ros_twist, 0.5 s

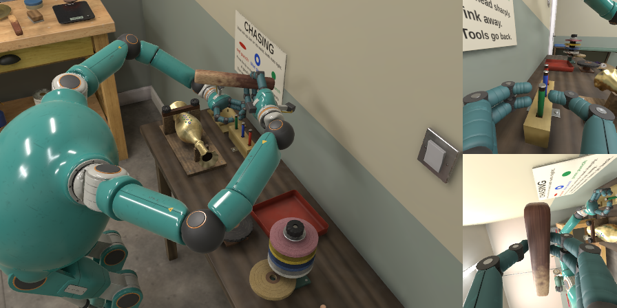R 543 -153 396, 20 98 1, -13 3 -99, 26, tips 0 -23 145, 12 21 146, -12 21 146. L 621 86 94, 20 -97 -11, -98 -20 -2, 22, tips 0 20 130, 12 -19 130, -12 -19 131. Base. Camera 3 -1144 1092, 33 69 -64, 90 -43 1

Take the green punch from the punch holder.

right_twist: {linear: {x: 0.000, y: 0.000, z: 0.000}, angular: {x: 0.00, y: 0.00, z: 0.00}}
right_gripper: {position: 0.011}
right_thumb: {thumb_x: 0.000, thumb_y: 0.000, thumb_z: 0.000}
right_index: {index_x: 0.000, index_y: 0.000, index_z: 0.000}
right_middle: {middle_x: 0.000, middle_y: 0.000, middle_z: 0.000}
left_twist: {linear: {x: 0.000, y: -0.001, z: -0.031}, angular: {x: 0.00, y: 0.00, z: 0.00}}
left_gripper: {position: 0.023}
left_thumb: {thumb_x: 0.000, thumb_y: 0.000, thumb_z: 0.000}
left_index: {index_x: 0.000, index_y: 0.000, index_z: 0.000}
left_middle: {middle_x: 0.000, middle_y: 0.000, middle_z: 0.000}
cmd_vel: {linear: {x: 0.000, y: 0.000}, angular: {z: 0.000}}
